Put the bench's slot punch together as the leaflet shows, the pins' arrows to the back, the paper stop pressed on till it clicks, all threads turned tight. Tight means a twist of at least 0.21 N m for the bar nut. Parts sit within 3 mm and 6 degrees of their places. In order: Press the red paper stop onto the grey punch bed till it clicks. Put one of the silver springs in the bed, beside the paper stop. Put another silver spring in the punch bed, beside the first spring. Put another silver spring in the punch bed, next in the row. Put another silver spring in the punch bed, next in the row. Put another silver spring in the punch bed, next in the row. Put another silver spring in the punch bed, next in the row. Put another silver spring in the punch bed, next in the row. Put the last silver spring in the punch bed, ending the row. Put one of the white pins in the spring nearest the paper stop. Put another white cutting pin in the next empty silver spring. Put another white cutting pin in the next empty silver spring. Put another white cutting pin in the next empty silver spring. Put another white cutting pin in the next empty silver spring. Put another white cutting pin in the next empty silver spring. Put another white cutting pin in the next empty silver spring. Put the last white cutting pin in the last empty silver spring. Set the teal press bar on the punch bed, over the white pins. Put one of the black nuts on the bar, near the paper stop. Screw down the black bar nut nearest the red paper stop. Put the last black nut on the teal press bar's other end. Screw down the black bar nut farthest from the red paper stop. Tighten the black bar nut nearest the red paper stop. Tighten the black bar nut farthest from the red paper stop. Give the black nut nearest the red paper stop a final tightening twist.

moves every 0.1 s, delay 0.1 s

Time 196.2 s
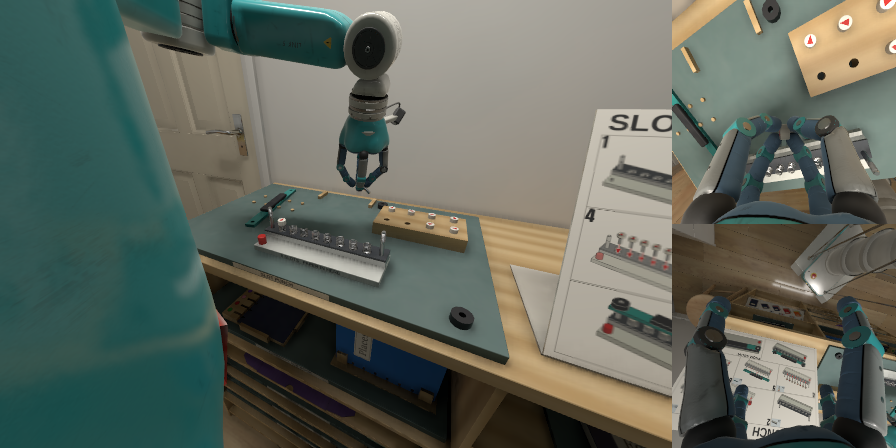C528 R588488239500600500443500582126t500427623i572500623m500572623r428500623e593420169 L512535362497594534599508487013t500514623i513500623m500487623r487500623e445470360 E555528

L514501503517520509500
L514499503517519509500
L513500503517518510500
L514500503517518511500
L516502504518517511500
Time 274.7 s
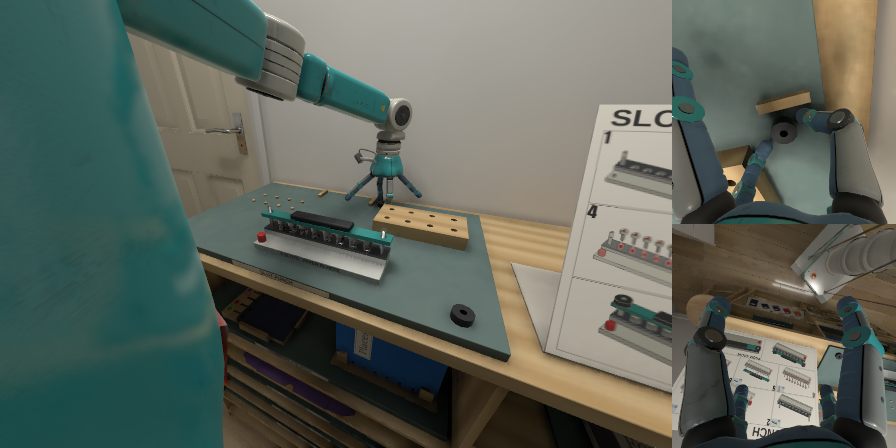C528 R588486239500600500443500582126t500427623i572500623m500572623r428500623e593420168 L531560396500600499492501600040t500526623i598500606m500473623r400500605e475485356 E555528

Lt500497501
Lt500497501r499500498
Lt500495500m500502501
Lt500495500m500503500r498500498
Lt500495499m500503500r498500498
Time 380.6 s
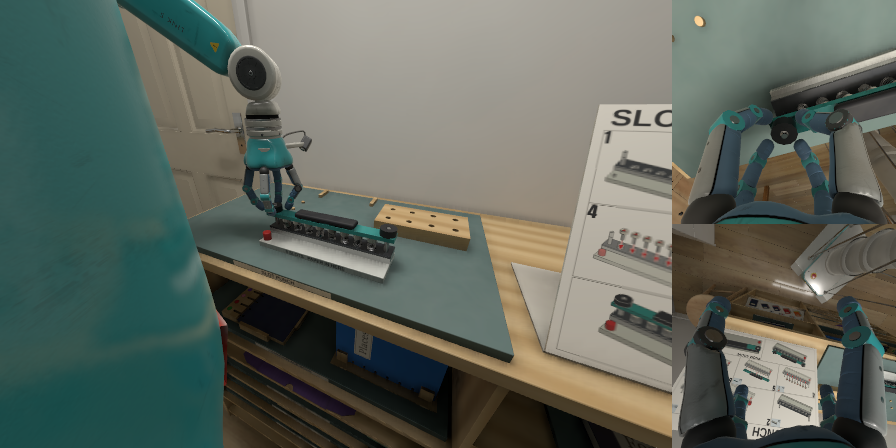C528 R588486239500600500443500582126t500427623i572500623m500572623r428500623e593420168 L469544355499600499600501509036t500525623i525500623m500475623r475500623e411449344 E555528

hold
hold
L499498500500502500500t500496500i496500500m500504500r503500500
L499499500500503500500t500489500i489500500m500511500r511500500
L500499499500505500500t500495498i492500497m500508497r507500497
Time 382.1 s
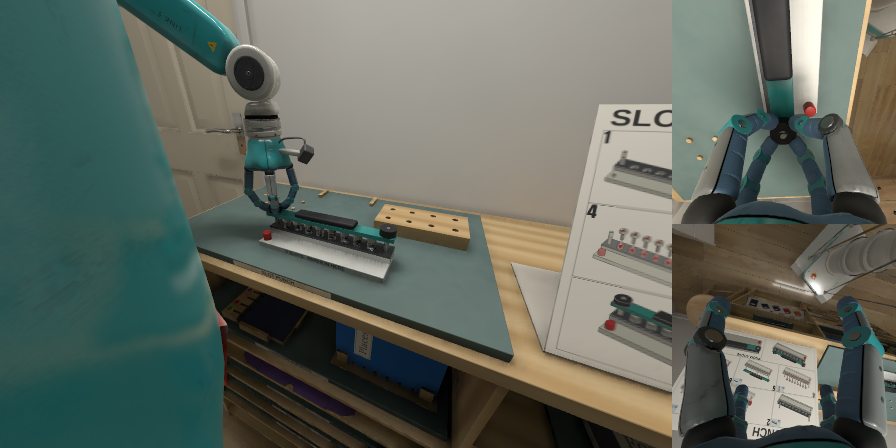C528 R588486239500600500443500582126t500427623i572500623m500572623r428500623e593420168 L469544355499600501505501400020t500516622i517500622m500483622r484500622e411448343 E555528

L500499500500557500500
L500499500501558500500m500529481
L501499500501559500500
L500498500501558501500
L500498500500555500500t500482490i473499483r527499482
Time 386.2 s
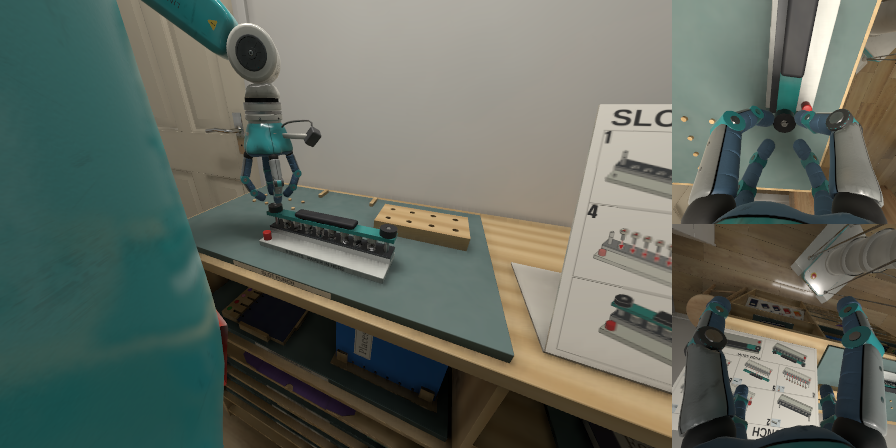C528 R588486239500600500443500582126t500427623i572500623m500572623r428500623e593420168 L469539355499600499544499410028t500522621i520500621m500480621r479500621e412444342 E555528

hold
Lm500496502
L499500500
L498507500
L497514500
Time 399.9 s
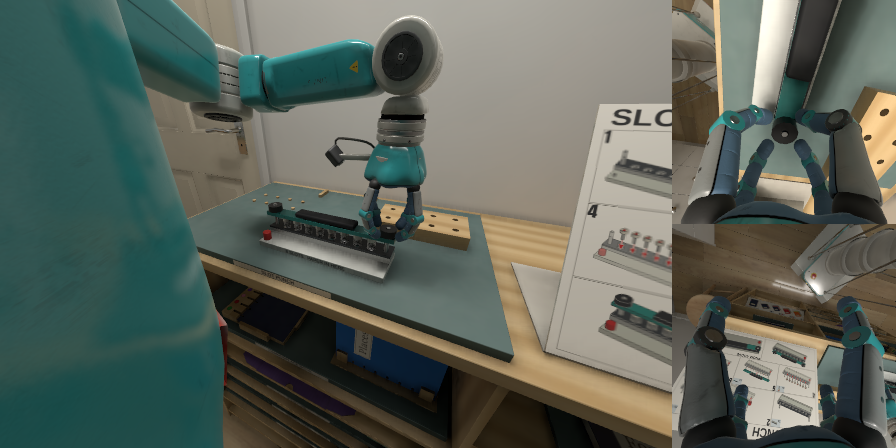C528 R588486239500600500443500582126t500427623i572500623m500572623r428500623e593420168 L520543330499600500439500579036t500525623i525500623m500475623r475500623e454494358 E555528

hold
hold
hold
L500499499500502500500t500495500i495500500m500505500r505500500
L500499499500503499500
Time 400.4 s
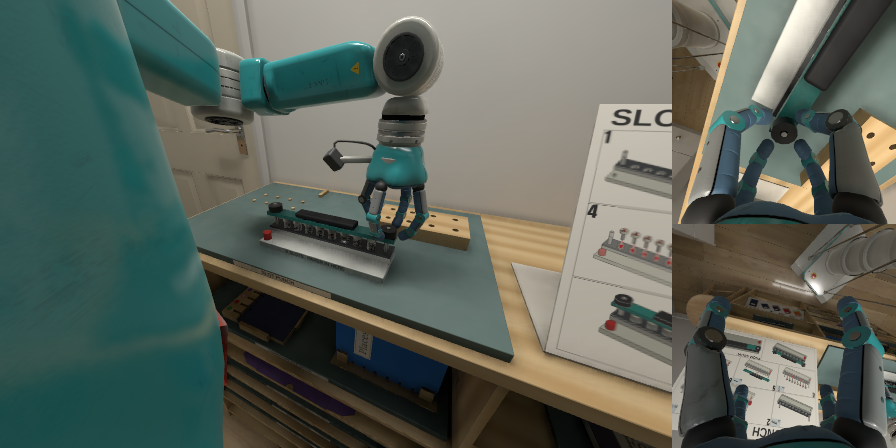C528 R588486239500600500443500582126t500427623i572500623m500572623r428500623e593420168 L520543330499600500426499567036t500525623i525500623m500475623r475500623e454494357 E555528

L499499500500505499500t500495500i495500500m500505500
L499499500500511500500t500495500i495500500m500505500r505500500
L499499499500528500500t500497500i498500500m500503500r503500500
L500499499500545500500t500496499i494500498m500506498r506500498
L500498500501554500500t500491496i487500494m500513494r513500494
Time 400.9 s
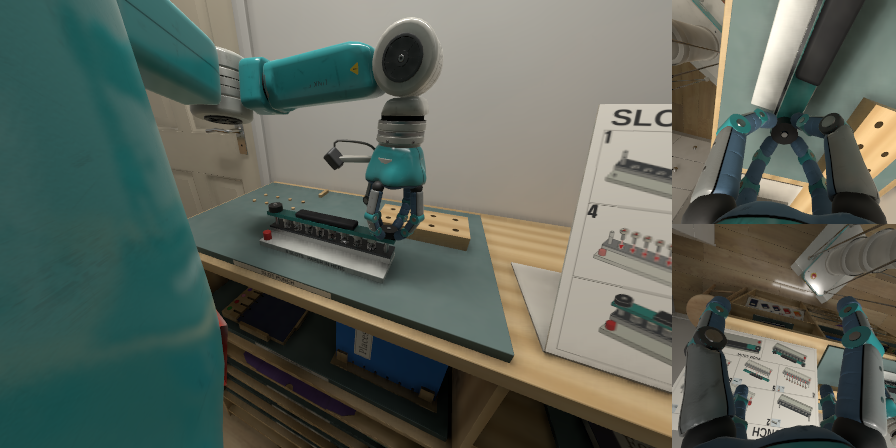C528 R588486239500600500443500582126t500427623i572500623m500572623r428500623e593420168 L520543330500600500450500587024t500519624i519500623m500481623r480500623e454493358 E555528

L500498500501555500500t500486492i481500489m500519489r520500489
L500498499501555500500t500488494i484500492m500515492r516500492
L499498499500555500500t500491495i487500494m500512494r512500494
L500498499500556500500t500490495i485500493m500514493r514500493
L500498499501556500500t500488494i484500491m500516492r516500492
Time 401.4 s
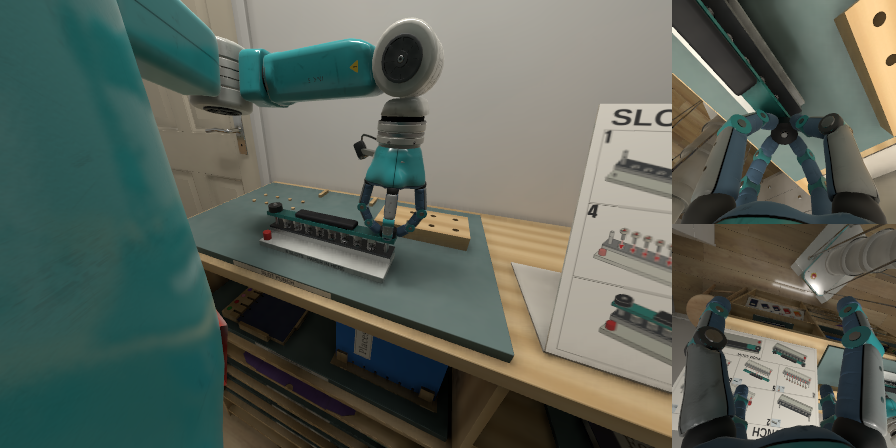C528 R588486239500600500443500582126t500427623i572500623m500572623r428500623e593420168 L520544330500600500547500588021t500518623i517500622m500483622r483500622e454490358 E555528

L500498499501556500500i482500490m500517491r516500491
L500498499500556500500
L500498499500556500500
L500498499501557500500
L500498499501556500500
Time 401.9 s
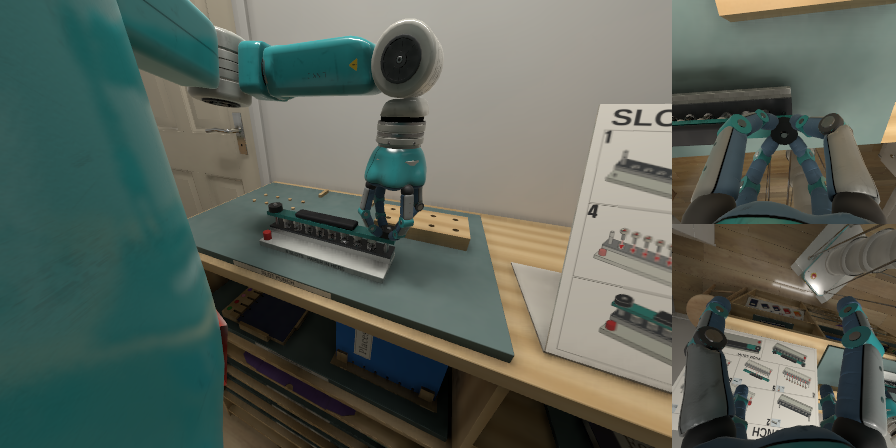C528 R588486239500600500443500582126t500427623i572500623m500572623r428500623e593420168 L520544330500600500600500505021t500517623i517500622m500483622r483500622e454487359 E555528

L500498499500555500500
L500498499500556500500
L500498499501556500500
L500498499501557500500
L500498499500556500500e501491501
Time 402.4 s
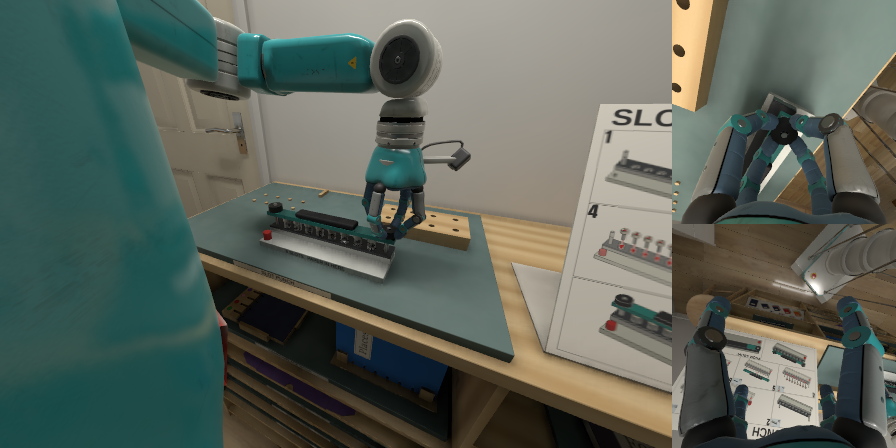C528 R588486239500600500443500582126t500427623i572500623m500572623r428500623e593420168 L520544330501600501556500417021t500517623i517500622m500483622r483500622e454484359 E555528

L499498499500556501500
L500498499501556500500
L499498499501557500500
L499498499501557500500t500488493i483501491r516501492
L499498499500556501500
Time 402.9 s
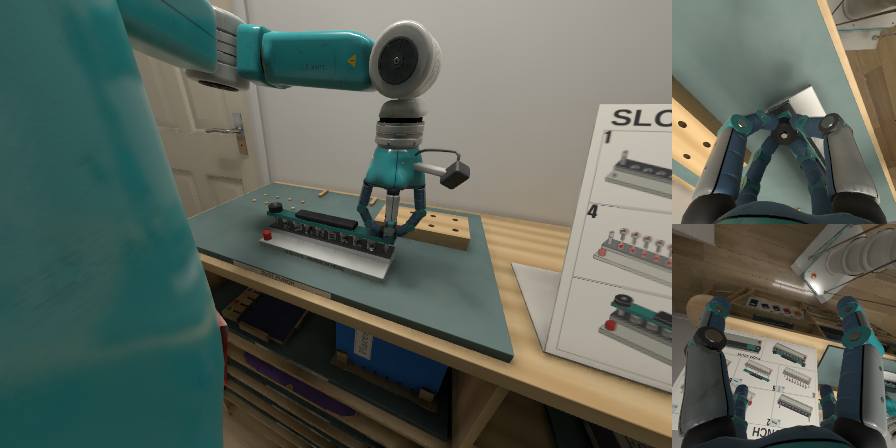C528 R588486239500600500443500582126t500427623i572500623m500572623r428500623e593420168 L520544330501600500459500409021t500517623i517500622m500483622r483500622e454481360 E555528

L499498499500556501500
L499498499501556500500
L499497499501557500500
L499497499501556500500
L499498499500553500500
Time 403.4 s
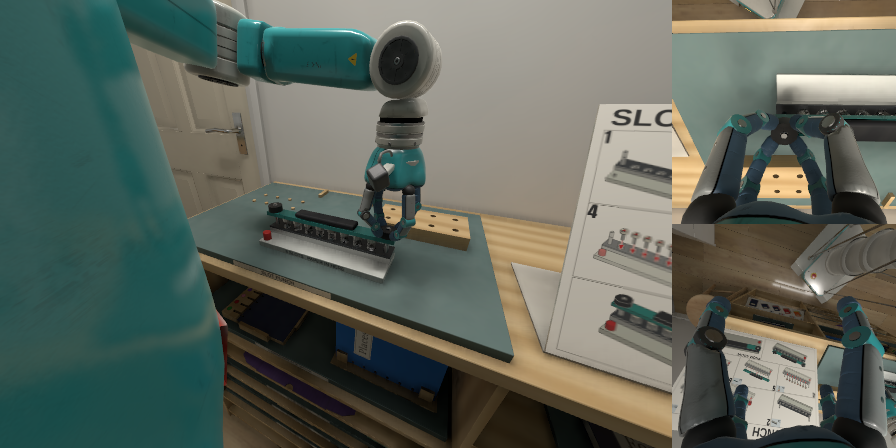C528 R588486239500600500443500582126t500427623i572500623m500572623r428500623e593420168 L520544330500600500403500477020t500517622i517500622m500483622r483500622e455480360 E555528

L499498499500534500500
hold
hold
L500497499500502500500
hold
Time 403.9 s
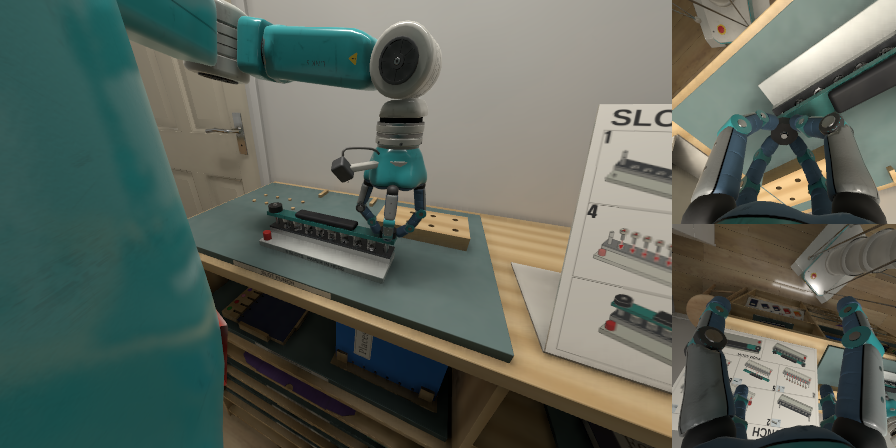C528 R588486239500600500443500582126t500427623i572500623m500572623r428500623e593420168 L520544330500600499403500526020t500517622i517500622m500483622r483500622e455479360 E555528

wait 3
Lt500488494i483501491m501517491r516501492
Li483501491m501517491r516501492
Li483501491m501516491r516501492
Li483501491m501516491r516501492
Li483501492r516501492
Li483501492r516501492
L500497499500500500500t500494497i491501496m500509496r509501496
L500497499500497500500t500499500i500500499m500501500r501500500
L500496500500484500500t500501500i502500500m500498500r499500500
L500496500500465500500t500502500i503500500m500497500r498500500
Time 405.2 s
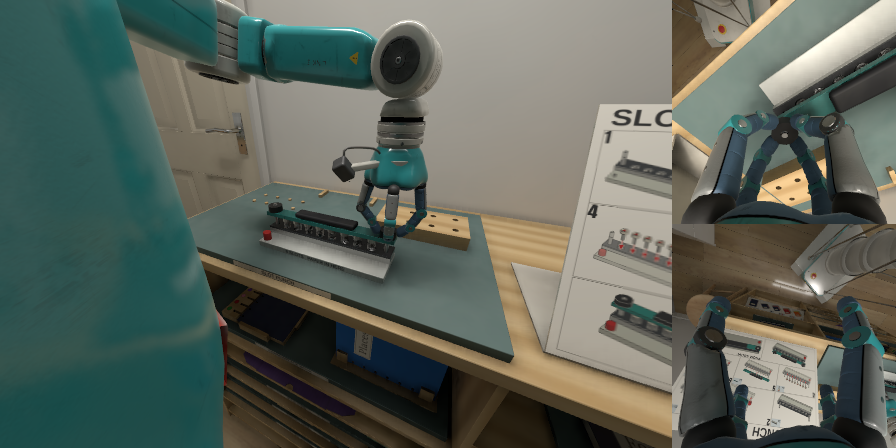C528 R588486239500600500443500582126t500427623i572500623m500572623r428500623e593420168 L520544330500600499403500524022t500518623i517500623m500483622r482500622e455479360 E555528

L499496499500452500500t500503499i503500499m500496499r497500499
L499497499500447500500t500503499i503500500m500496500r496500500
L499498499500446500500e500501500
L499499500499446500500i503500500m500497500
L499499500499447499500t500501500i503500500m500497500r498500500
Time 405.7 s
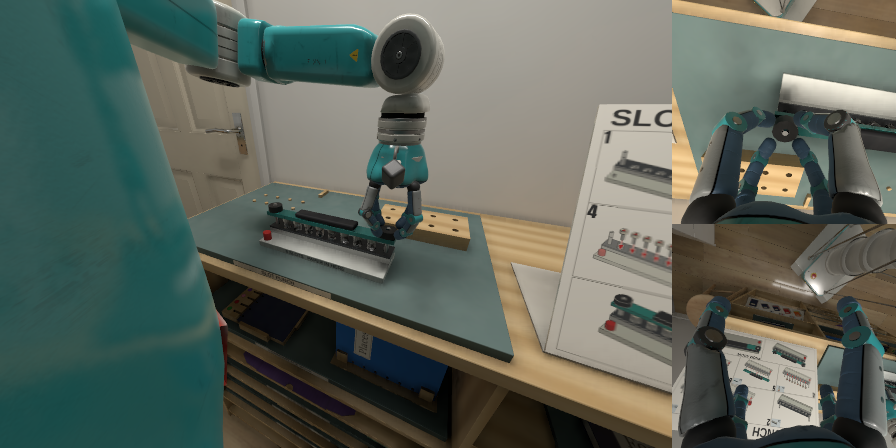C528 R588486239500600500443500582126t500427623i572500623m500572623r428500623e593420168 L520543330500600500417500444031t500523622i522500622m500478622r478500622e455480360 E555528

L499499500500446499500t500502501m500498501
L499499500500446500500i502500501m500498501
L499499499500447500500r499500501
L499498499500446500500
L499498499499446499500
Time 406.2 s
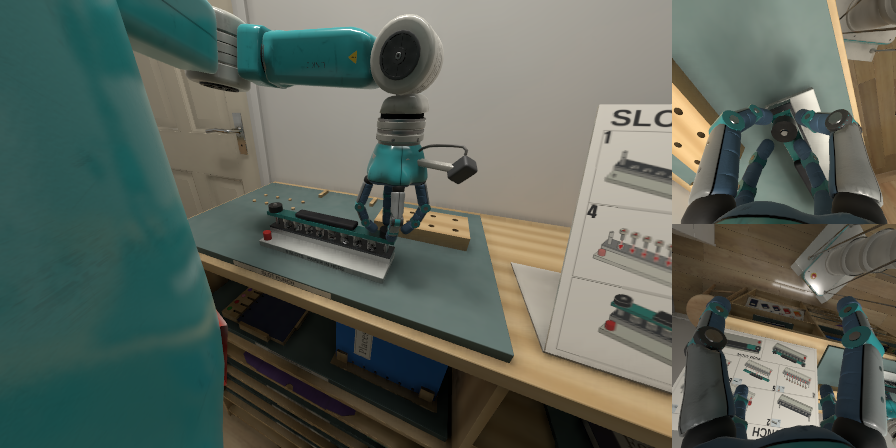C528 R588486239500600500443500582126t500427623i572500623m500572623r428500623e593420168 L520543330500600500511500401036t500525623i525500623m500475623r475500623e454483360 E555528

L500499500499447499500e499501500
L500499500500446500500
L500499500500446500500
L499499499499446500500
L499499499499446499500
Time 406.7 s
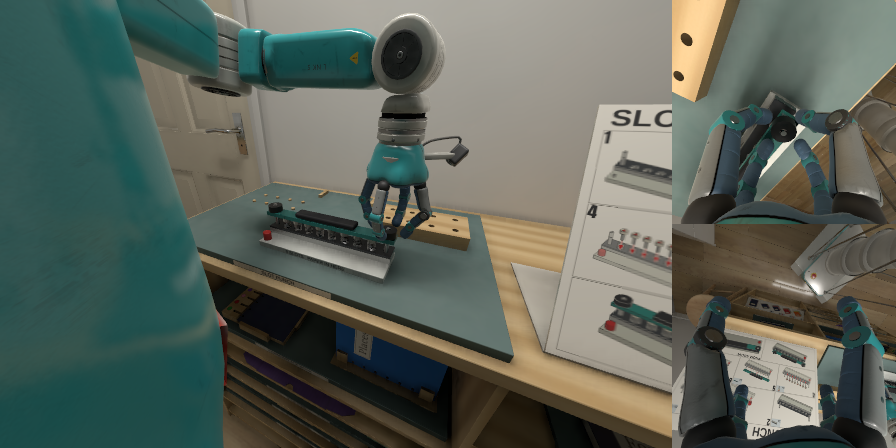C528 R588486239500600500443500582126t500427623i572500623m500572623r428500623e593420168 L520543330500600501590500456036t500525623i525500623m500475623r475500623e454484359 E555528

L499499499500447500500
L499499500500447500500
L500498500500446500500
L499498499500446500500
L499499499500446500500
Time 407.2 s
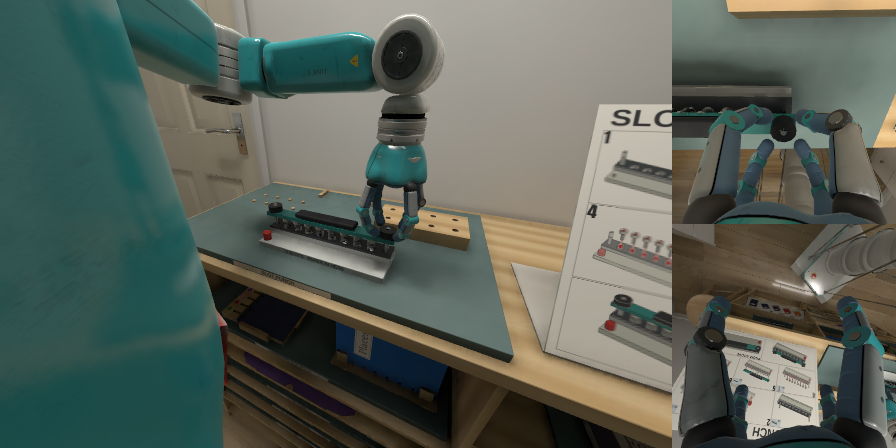C528 R588486239500600500443500582126t500427623i572500623m500572623r428500623e593420168 L520543330499600500586500551036t500525623i525500623m500475623r475500623e454488359 E555528

L500499500500447499500
L500500500500446499500
L499501500499446500500
L499501499499446500500e500504499
L500500499500458500500
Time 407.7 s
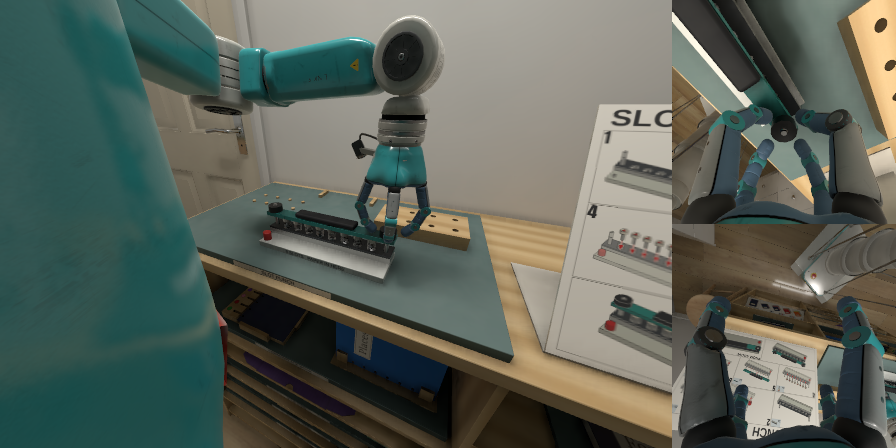C528 R588486239500600500443500582126t500427623i572500623m500572623r428500623e593420168 L520543330499600500504500600036t500525623i525500623m500475623r475500623e454491358 E555528

L500499500500479500500
hold
hold
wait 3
L499500500
hold
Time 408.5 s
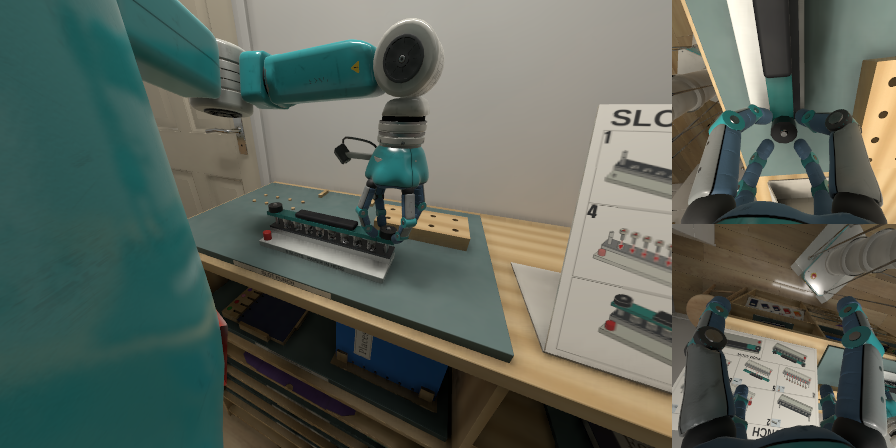C528 R588486239500600500443500582126t500427623i572500623m500572623r428500623e593420168 L520544330499600500476500597036t500525623i525500623m500475623r475500623e454491358 E555528

hold
hold
L499499499500501500500t500492500i491500500m500508500r509500500
L499499499500503500500t500497499i496500499m500504499r505500499
L500498499500506500500t500490496i486500494m500514494r515500494
L500498500500511499500t500495500i494500500m500505500r503500500
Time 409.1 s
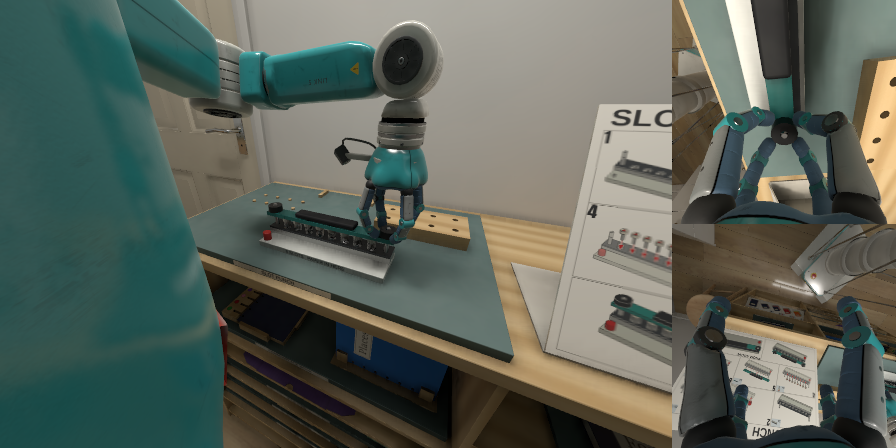C528 R588486239500600500443500582126t500427623i572500623m500572623r428500623e593420168 L520544330499600499478500597028t500520623i521500623m500479623r480500624e454491358 E555528

L500498500501527499500t500501500i499500500m500500501r502500499
L499498500501543500500t500493497i488500495m500511496r513500494
L500499499501552501500t500486492i477500486m500523487r524500486
L500499500500553500500t500485492i476500486m500523486r524500486
L499498500500554500500t500485492i476500485m500523486r524500485
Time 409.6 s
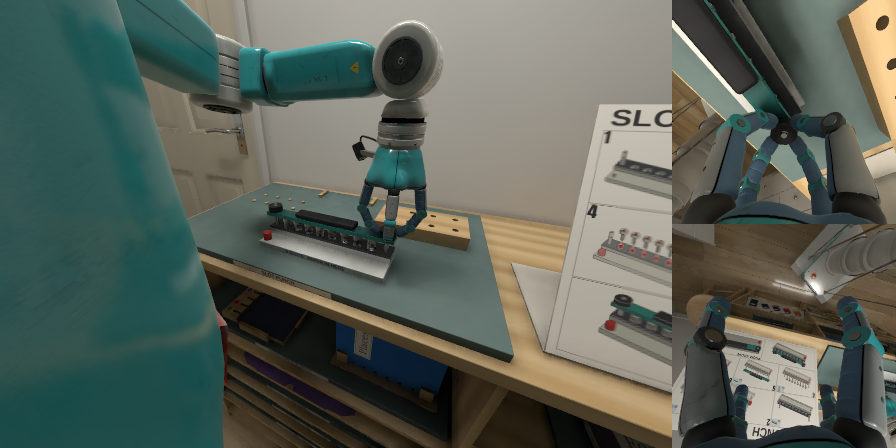C528 R588486239500600500443500582126t500427623i572500623m500572623r428500623e593420168 L520544330499600500543500590021t500517621i518500622m500483622r484500622e454489359 E555528

L499498500501554500500t500484491i474500483m500525484r526500483
L500498500501555500500
L500498500500554500500
L500498500500555500500
L500498500501556500500
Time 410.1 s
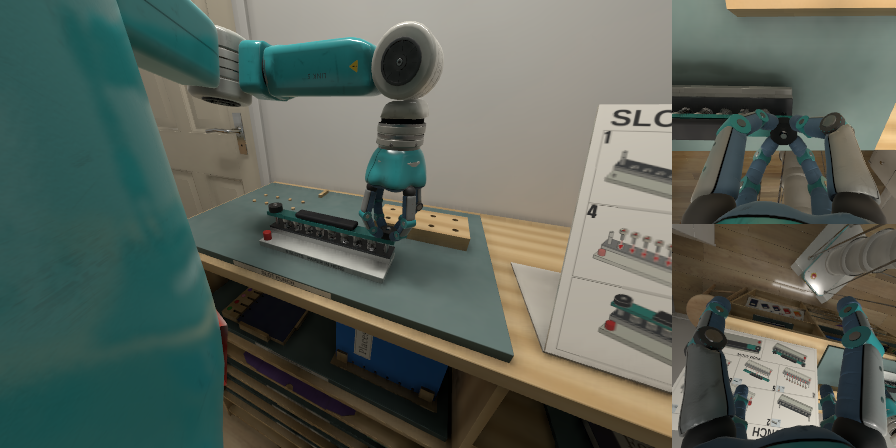C528 R588486239500600500443500582126t500427623i572500623m500572623r428500623e593420168 L520544330500600500597500524020t500517621i517500622m500483622r484500622e454487359 E555528

L500498500501555500500
L500498500501555500500
L500498500500555500500
L500498500500556500500
L500498500501556500500
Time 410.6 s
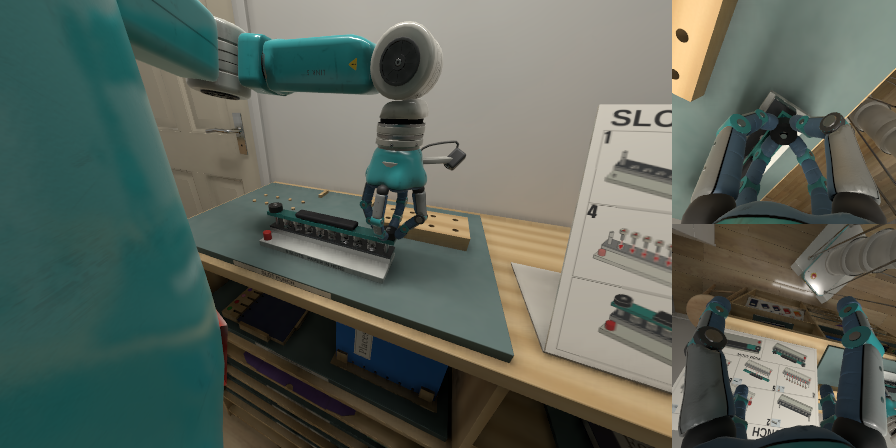C528 R588486239500600500443500582126t500427623i572500623m500572623r428500623e593420168 L520544330500600500567500426021t500517621i517500622m500483622r483500622e454484360 E555528

L500498499501556500500
L500498499501557500500
L500498499500557500500e501492501
L500498498500557500500t500482490i474500484m500522486
L500498498500556500500
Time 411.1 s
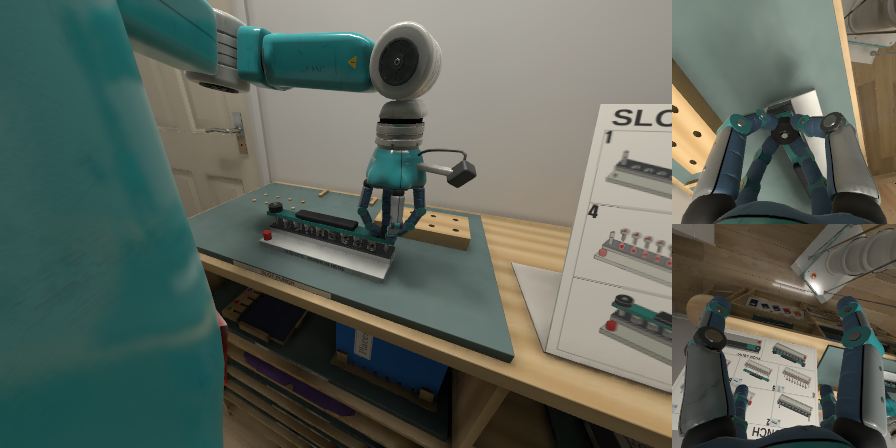C528 R588486239500600500443500582126t500427623i572500623m500572623r428500623e593420168 L520544330500600500475500403020t500518622i517500622m500484621r484500622e454481360 E555528

L500498499500556500500
L500499498501557501500
L499498498501556501500
L499498499500556500500
L499499499500556500500
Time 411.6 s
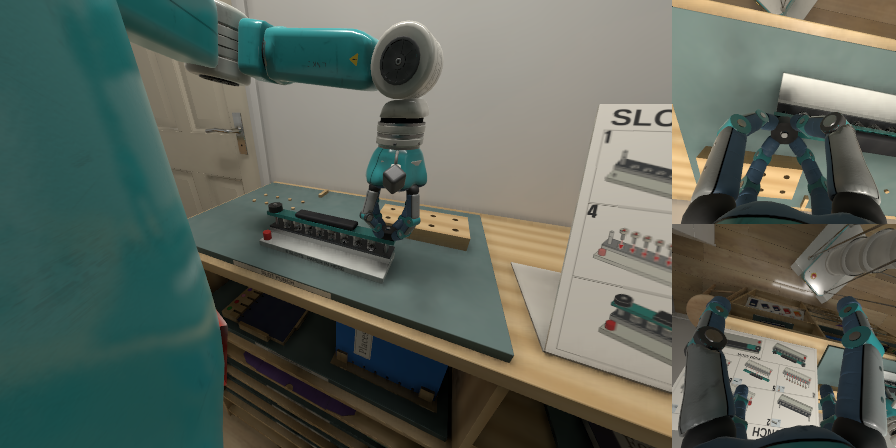C528 R588486239500600500443500582126t500427623i572500623m500572623r428500623e593420168 L520544330500600499405500468021t500518622i517500622m500484621r483500622e455479360 E555528

L499499498501553500500
L497499499501534501500t500480488i473501483m500519488r523501485
L498499499500514500500
Lt500483490i473501482m501522487r524501485
hold
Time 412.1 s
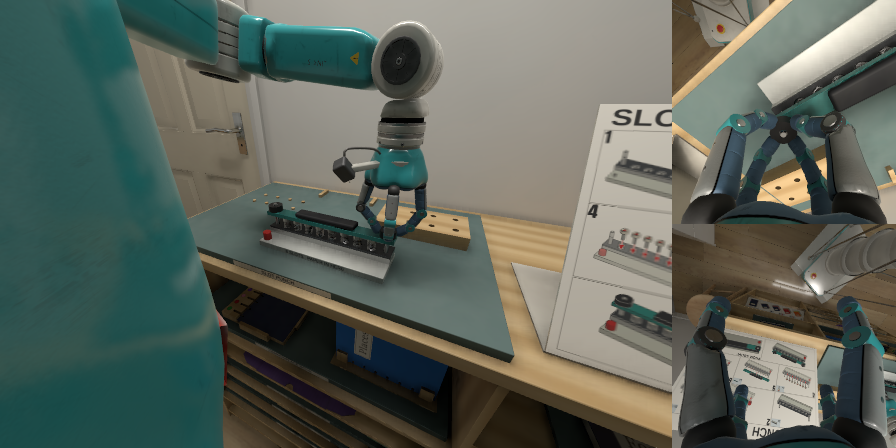C528 R588486239500600500443500582126t500427623i572500623m500572623r428500623e593420168 L520544330500600499403500526020t500517621i518500622m500484621r485500621e455478360 E555528

hold
Li473501483m501522487r524501485
L499498499500500500500t500491496i485501493m501512495r513501494
L499498499500498500500t500499500i499500500m500501500r501500500
L499498499500487500500t500501500i501500500m500499500r499500500
L499498499500470500500t500503500i503500500m500498500r498500500
